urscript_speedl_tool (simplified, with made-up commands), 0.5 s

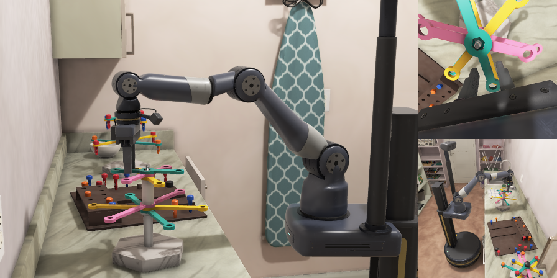R -213 373 1512, 1 100 0, -6 0 -100, 34. Base. Camera 633, 0 19 98, 100 0 0

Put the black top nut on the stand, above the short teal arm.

speedl(in_tool([0.003, -0.049, -0.081, 0.00, 0.00, 0.09]), a=5)
rq_move(140)
set_base([0.000, 0.000, 0.000])
